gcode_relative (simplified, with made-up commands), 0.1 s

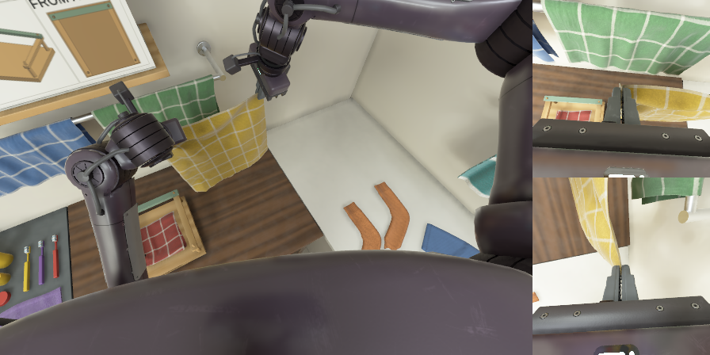R 593 -60 1254, 39 14 -91, 85 31 42, 2. L 496 195 1231, 66 24 -71, 34 -94 0, 2. Base. Head -8 60. Camera 123 -9 1637, 49 -7 -87, -14 -99 0

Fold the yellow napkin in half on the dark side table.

T1 G91 G1 X0.0 Y0.0 Z0.0 A0.0 B0.0 C0.0 S2.8
T2 G91 G1 X0.5 Y0.0 Z0.5 A0.0 B0.0 C0.0 S2.9
